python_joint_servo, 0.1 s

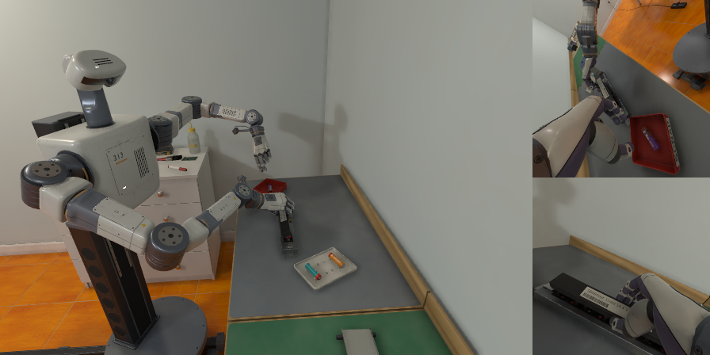R joints 61 -3 -87 79 12 -47 81, 545 264 70, 16 44 -88, 86 38 35, 29, tips 15 25 124, 21 68 126, 4 68 125, -13 67 122, -28 67 109. L joints 76 103 -84 105 119 -62 -86, 390 501 147, 21 18 -96, -28 95 12, 41, tips 15 -19 124, 23 -75 126, 6 -74 125, -10 -40 66, -21 -39 60. Torso joints 679. Camera 818 -658 693, -30 84 -44, 95 32 -5
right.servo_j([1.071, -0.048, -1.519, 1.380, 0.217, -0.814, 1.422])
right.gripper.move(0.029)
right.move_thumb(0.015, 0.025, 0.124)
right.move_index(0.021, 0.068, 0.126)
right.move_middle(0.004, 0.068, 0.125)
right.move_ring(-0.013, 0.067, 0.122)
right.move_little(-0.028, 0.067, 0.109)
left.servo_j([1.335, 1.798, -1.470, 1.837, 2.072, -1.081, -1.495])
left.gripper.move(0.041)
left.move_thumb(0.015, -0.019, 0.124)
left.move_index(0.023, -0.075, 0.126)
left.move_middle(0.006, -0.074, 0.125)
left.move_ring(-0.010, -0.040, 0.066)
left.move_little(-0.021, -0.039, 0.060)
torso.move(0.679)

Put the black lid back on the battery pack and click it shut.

right.servo_j([1.054, -0.051, -1.522, 1.364, 0.199, -0.800, 1.425])
right.gripper.move(0.014)
right.move_thumb(0.016, 0.047, 0.118)
right.move_index(0.020, 0.055, 0.122)
right.move_middle(0.005, 0.063, 0.124)
right.move_ring(-0.012, 0.064, 0.121)
right.move_little(-0.028, 0.066, 0.109)
left.move_middle(0.007, -0.074, 0.125)
left.move_little(-0.021, -0.039, 0.059)
